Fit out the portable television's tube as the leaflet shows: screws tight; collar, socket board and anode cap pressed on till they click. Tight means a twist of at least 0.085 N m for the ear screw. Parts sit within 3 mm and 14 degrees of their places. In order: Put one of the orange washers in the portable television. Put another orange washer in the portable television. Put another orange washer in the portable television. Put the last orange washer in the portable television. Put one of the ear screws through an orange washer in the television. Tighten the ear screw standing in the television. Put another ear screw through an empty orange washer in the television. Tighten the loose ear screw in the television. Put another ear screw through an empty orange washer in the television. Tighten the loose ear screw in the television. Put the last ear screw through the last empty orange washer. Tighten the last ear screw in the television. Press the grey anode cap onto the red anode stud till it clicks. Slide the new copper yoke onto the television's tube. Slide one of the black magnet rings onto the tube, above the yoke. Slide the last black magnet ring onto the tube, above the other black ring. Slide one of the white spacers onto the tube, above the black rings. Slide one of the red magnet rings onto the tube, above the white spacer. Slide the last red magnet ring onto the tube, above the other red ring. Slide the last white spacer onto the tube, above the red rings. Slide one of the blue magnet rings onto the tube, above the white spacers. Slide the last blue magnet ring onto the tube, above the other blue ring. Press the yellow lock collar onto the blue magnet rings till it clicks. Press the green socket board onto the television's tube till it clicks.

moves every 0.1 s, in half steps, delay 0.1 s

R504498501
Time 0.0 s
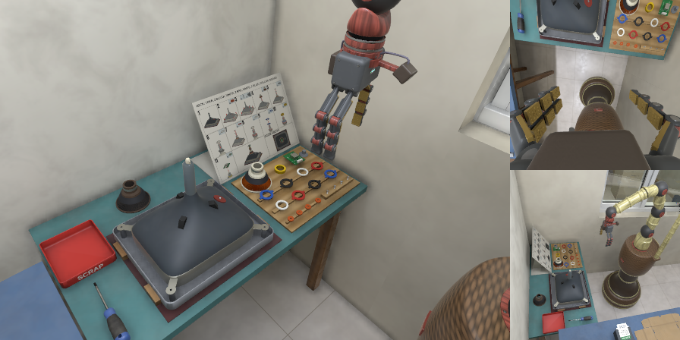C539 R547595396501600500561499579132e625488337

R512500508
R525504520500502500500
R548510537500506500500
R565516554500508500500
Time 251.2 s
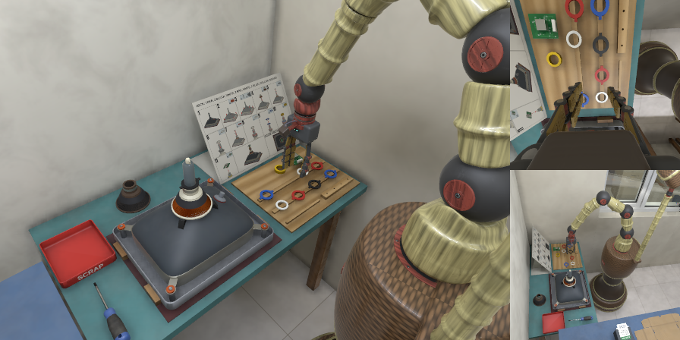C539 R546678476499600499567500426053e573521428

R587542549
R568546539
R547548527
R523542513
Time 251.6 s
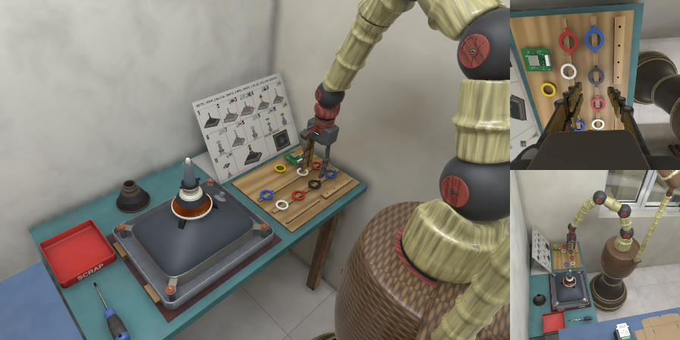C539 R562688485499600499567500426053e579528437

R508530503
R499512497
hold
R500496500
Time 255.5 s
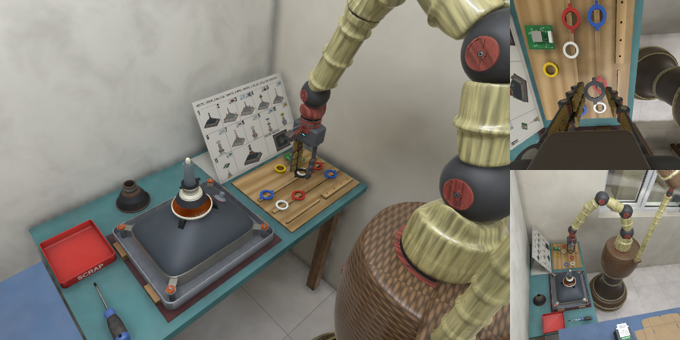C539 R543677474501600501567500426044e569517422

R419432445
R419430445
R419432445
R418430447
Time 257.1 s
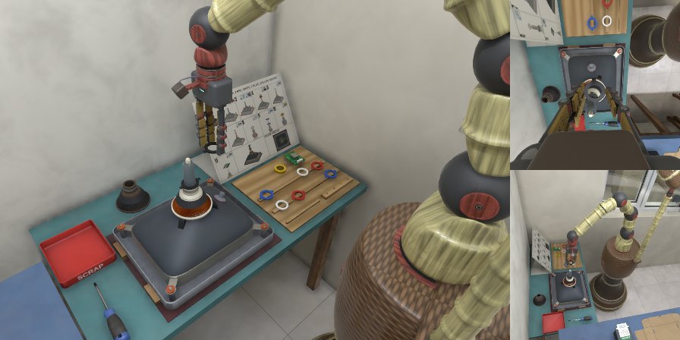C539 R475624430501600500568500426044e555501388

R442502461
R468520476
R490522493
R504512501
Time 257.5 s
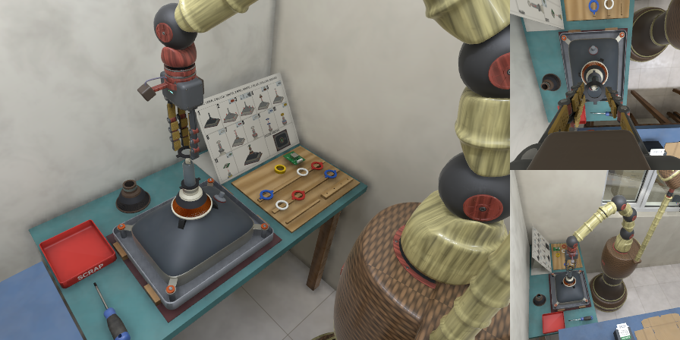C539 R464625423501600500567500426044e549504387

hold
hold
hold
R500498500
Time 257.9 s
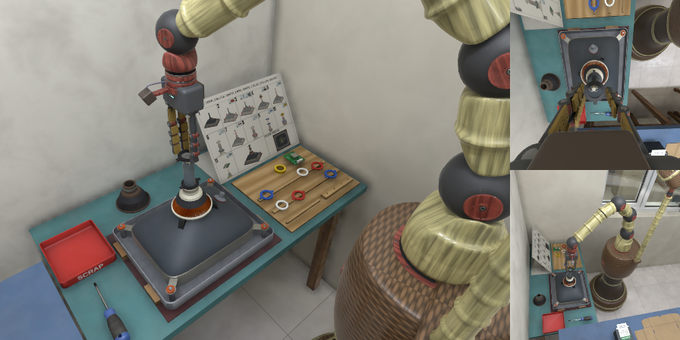C539 R465626424500600500567500426044e549504387

R502498501
R505498503
hold
hold
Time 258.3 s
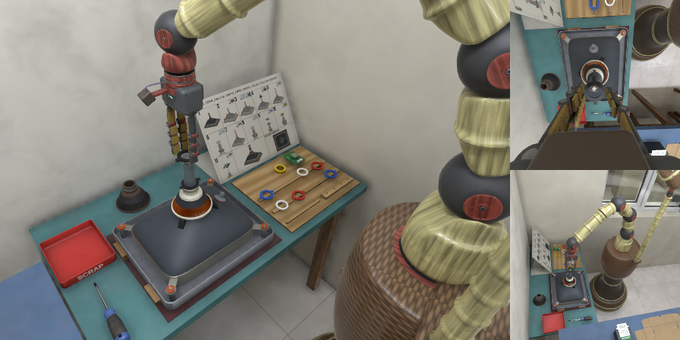C539 R465626424500600500567500426044e549504387

hold
R503512499
R503528502
R504540501
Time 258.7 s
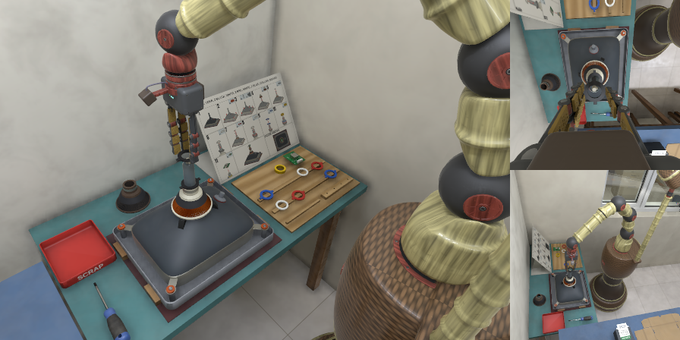C539 R465628424500600500567500426044e548505387

R503542502
R503554499
R503562499
R503556499
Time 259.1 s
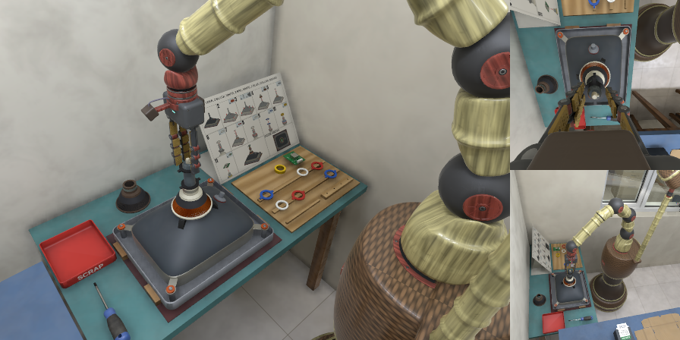C539 R465639424500600500567500426044e543510389

R503540502
R504524501
R504516501499500502510
R503508499500500500509
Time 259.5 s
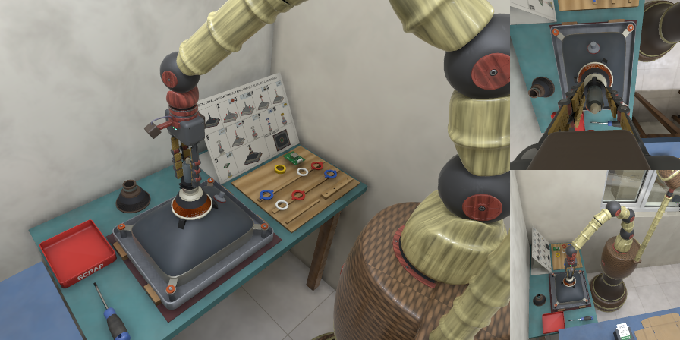C539 R465647424500600500567500426044e541513391

hold
hold
hold
hold
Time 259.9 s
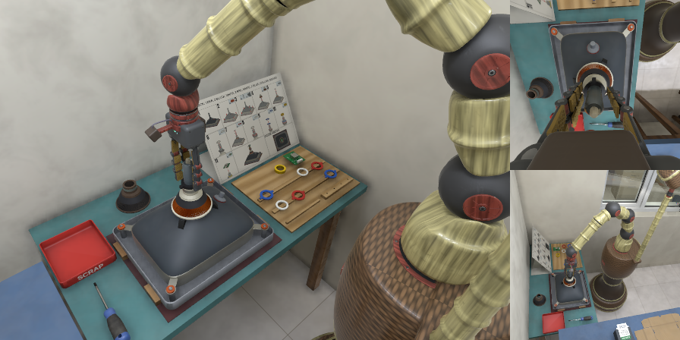C539 R465648424501600500567500426053e540513391

hold
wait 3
R503494499
hold
hold
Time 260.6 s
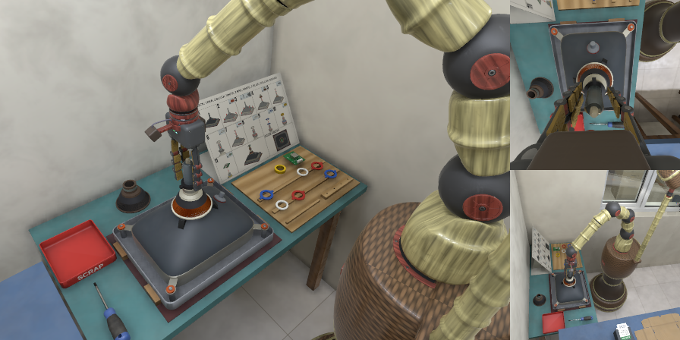C539 R465648424501600500567500426053e540513391

hold
R517490511
R531484526
R557484548
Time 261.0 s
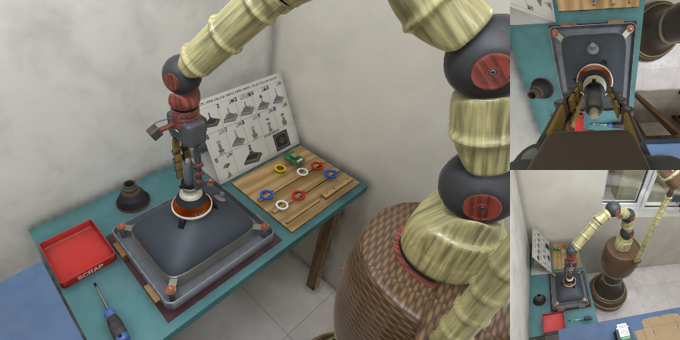C539 R467647426500600500567500426053e543511391

R576496563
R588514566
R590530560500500500497
R587544549
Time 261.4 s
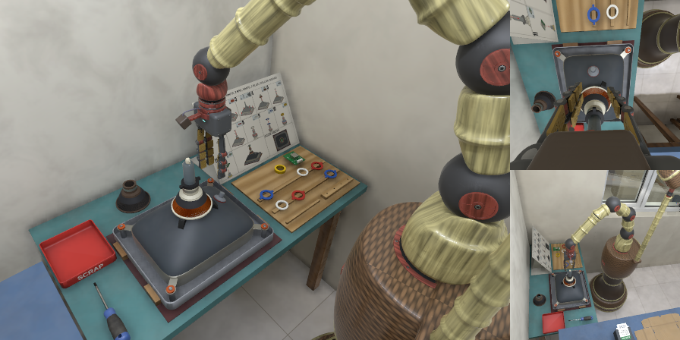C539 R483649439500600499567500426053e550509397

R588556538
R589562533
R589564533
R587562535
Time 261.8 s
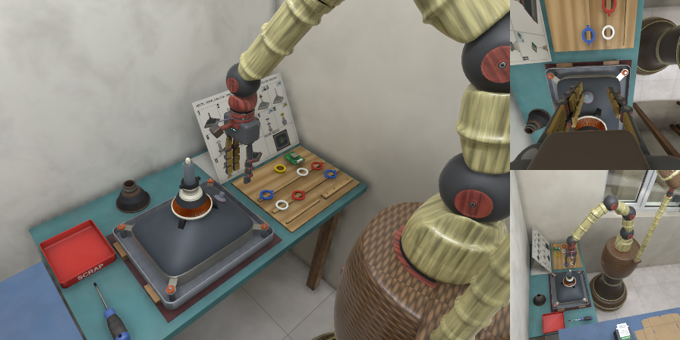C539 R501662446500600499567500426050e554512403

R589562533
R587562535
R587564532
R586564534
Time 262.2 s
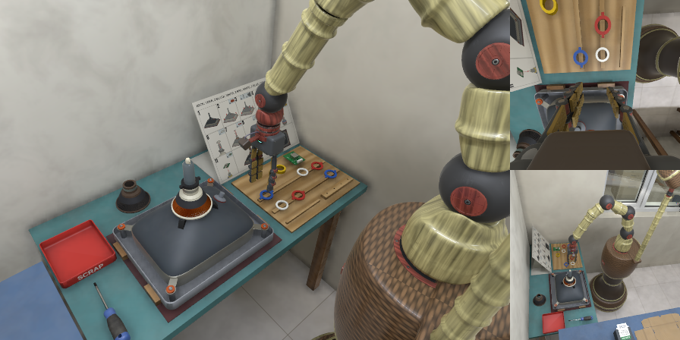C539 R519676453500600499567500426050e557517412

R581564530503500499500
R565564525
R545558516
R522546507
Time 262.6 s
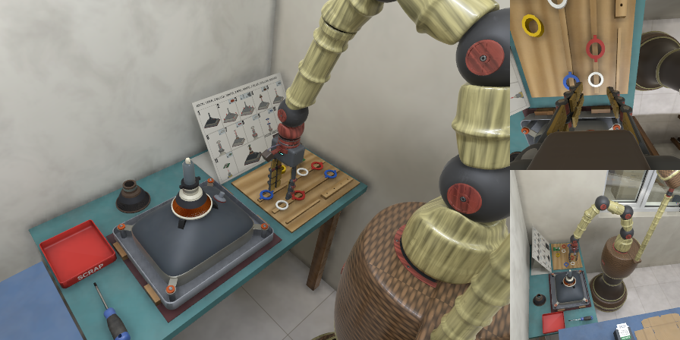C539 R532689458499600499567500426050e559525422

R506530502
R501514498
hold
hold
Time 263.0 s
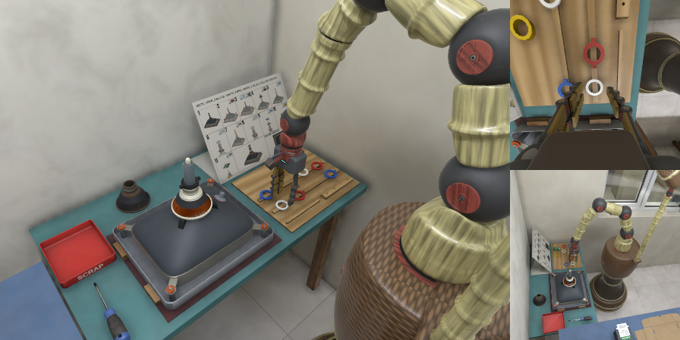C539 R533693459500600500567500426050e558528424

hold
hold
R498498499
hold
R499498497
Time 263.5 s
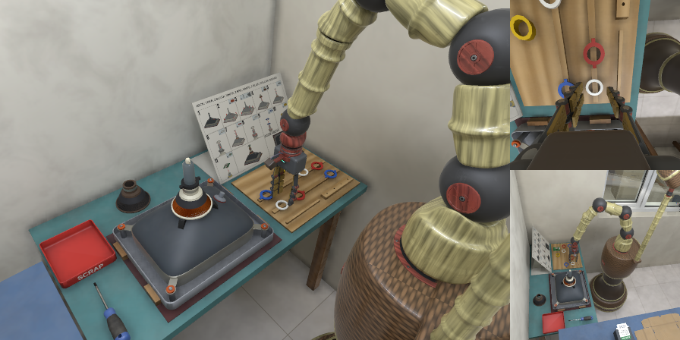C539 R533694458500600500567500426050e558528424

hold
hold
hold
R500514500
R502532501
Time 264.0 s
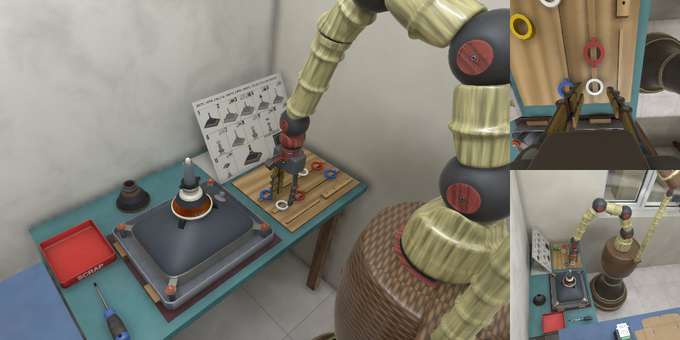C539 R533696458500600500567500426050e557529424

R502538501
R499526502
R501512498
hold
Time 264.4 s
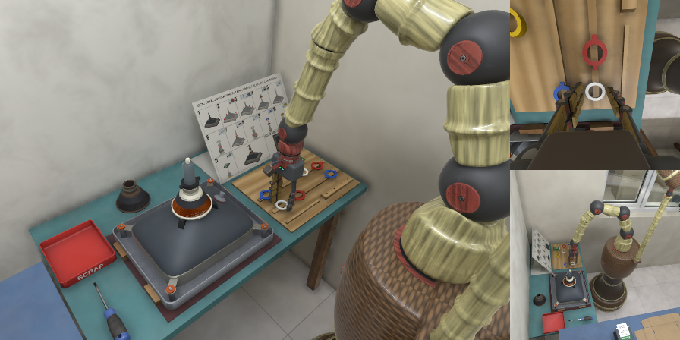C539 R532701459500600500567500426050e555534427

hold
R501496498500500500482
hold
hold
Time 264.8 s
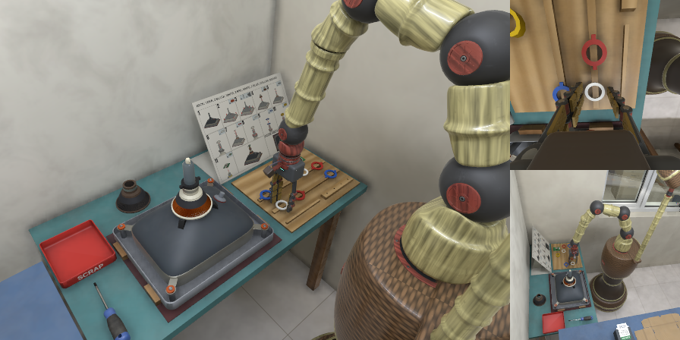C539 R532701459500600500567500426050e555534427

R501498498
hold
hold
hold
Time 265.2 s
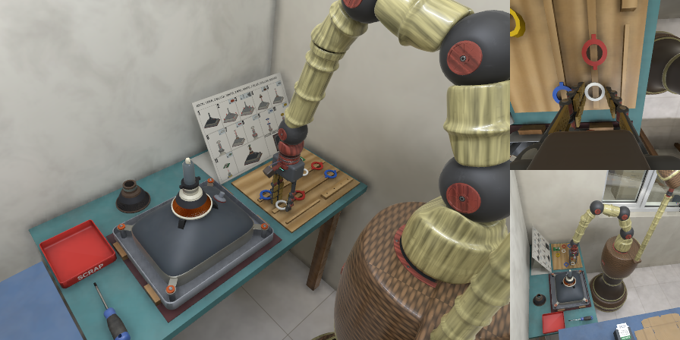C539 R532701459500600500567500426041e555534427

hold
hold
hold
R501478498
R496456495
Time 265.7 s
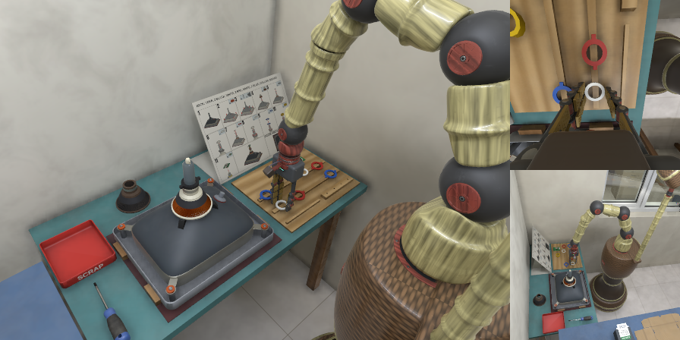C539 R532701459500600500567500426041e556533427

R479428488
R462414477
R444406472
R439412466
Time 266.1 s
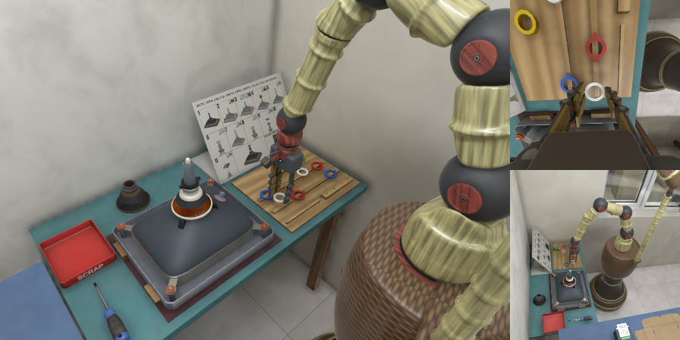C539 R526684455500600501567500426041e557522417

R434414465
R435414464
R435412464
R435412464
